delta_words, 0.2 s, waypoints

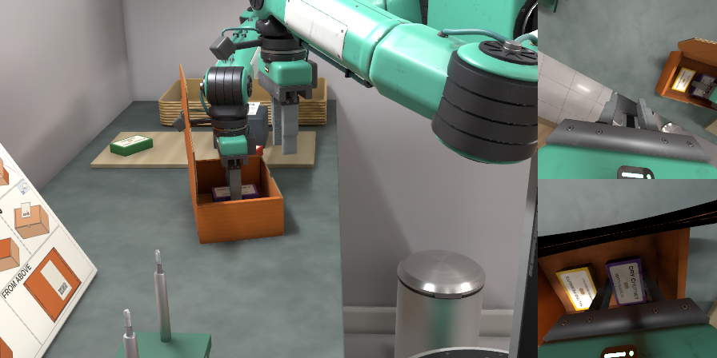R -81 494 1204, 1 100 -1, -17 1 99, 54. L 14 305 933, -1 100 -1, -27 1 96, 36. Base. Camera 518, -1 36 93, 100 3 0

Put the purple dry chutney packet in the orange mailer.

R right 0 open 16 L right 0 B500500500
